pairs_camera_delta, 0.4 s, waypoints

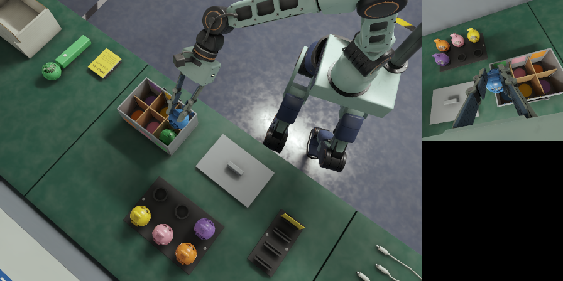R -97 -84 956, -42 75 51, -79 -58 20, 27. Base. Camera 1083, 0 -31 -95

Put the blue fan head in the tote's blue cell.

position x=-1 y=-30 z=+16 rotation rx=+0.2 ry=-0.1 rz=+0.0 grip=-5 | base forward=+0 left=+0 turn_left=+0.0
